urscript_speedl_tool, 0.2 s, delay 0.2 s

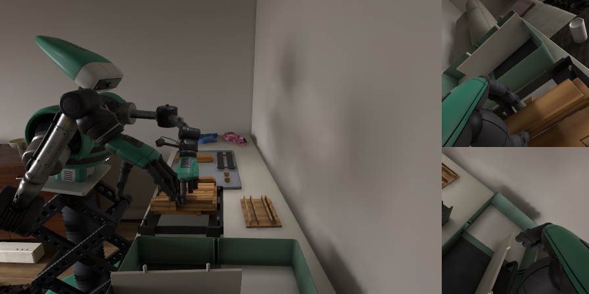R -163 269 528, -1 100 0, 100 1 3, 96, tips 15 -12 123, 21 106 124, 4 106 125, -13 107 122, -28 104 102. L -126 434 804, 0 100 -1, 1 1 100, 27, tips 15 -26 124, 24 -67 125, 6 -67 125, -10 -43 56, -22 -42 51. Base. Camera 566, 0 30 95, 100 0 0

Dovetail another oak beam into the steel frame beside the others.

speedl(in_tool([0.000, 0.000, 0.000, 0.00, 0.00, 0.00]), a=5) # right
rq_move(0) # right
set_thumb([0.000, 0.000, 0.000]) # right
set_index([0.000, 0.000, 0.000]) # right
set_middle([0.000, 0.000, 0.000]) # right
set_ring([0.000, 0.000, 0.000]) # right
set_little([0.000, 0.000, 0.000]) # right
speedl(in_tool([-0.002, 0.003, 0.026, 0.02, 0.03, -0.01]), a=5) # left
rq_move(224) # left
set_thumb([0.000, 0.000, 0.000]) # left
set_index([0.000, 0.000, 0.000]) # left
set_middle([0.000, 0.000, 0.000]) # left
set_ring([0.000, 0.000, 0.000]) # left
set_little([0.000, 0.000, 0.000]) # left
set_base([0.000, 0.000, 0.00])
